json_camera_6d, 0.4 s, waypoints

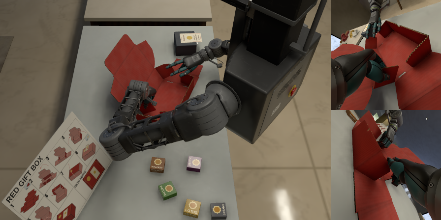R 80 -183 1951, -55 49 68, -72 14 -68, 0, tips 47 105 76, 27 143 96, 5 40 64, -17 144 98. L -85 -23 1773, -18 62 76, -45 64 -63, 0, tips 14 -38 125, 19 -52 119, 4 -49 114, -11 -46 109. Base. Camera 1416, 1 -64 -77
{"right": {"position": [0.080, -0.183, 1.951], "rotation": [0.428, 0.860, -0.277, -0.719, 0.138, -0.681], "gripper": 0.000, "thumb": [0.047, 0.105, 0.076], "index": [0.027, 0.143, 0.096], "middle": [0.005, 0.040, 0.064], "ring": [-0.017, 0.144, 0.098]}, "left": {"position": [-0.085, -0.023, 1.773], "rotation": [0.875, 0.455, -0.163, -0.448, 0.637, -0.628], "gripper": 0.000, "thumb": [0.014, -0.038, 0.125], "index": [0.019, -0.052, 0.119], "middle": [0.004, -0.049, 0.114], "ring": [-0.011, -0.046, 0.109]}, "base": [0.000, 0.000, 0.000]}

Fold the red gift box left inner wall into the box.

{"right": {"position": [0.082, -0.176, 1.957], "rotation": [0.424, 0.868, -0.257, -0.722, 0.152, -0.675], "gripper": 0.000, "thumb": [0.052, 0.101, 0.079], "index": [0.027, 0.144, 0.097], "middle": [0.005, 0.040, 0.064], "ring": [-0.017, 0.144, 0.098]}, "left": {"position": [-0.071, -0.002, 1.784], "rotation": [0.876, 0.458, -0.150, -0.442, 0.641, -0.628], "gripper": 0.000, "thumb": [0.018, -0.068, 0.111], "index": [0.020, -0.042, 0.113], "middle": [0.005, -0.045, 0.112], "ring": [-0.011, -0.041, 0.106]}, "base": [0.000, 0.000, 0.000]}
